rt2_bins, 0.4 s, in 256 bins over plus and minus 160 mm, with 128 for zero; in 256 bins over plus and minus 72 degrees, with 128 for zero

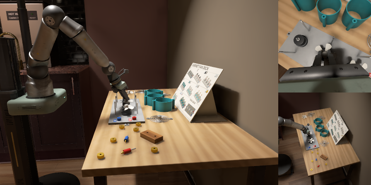R 556 -29 72, 41 27 -87, 55 -83 0, 19. Camera 559 -1179 374, 7 97 -23, 100 -7 -2

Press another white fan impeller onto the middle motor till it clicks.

0 128 128 140 128 128 128 183
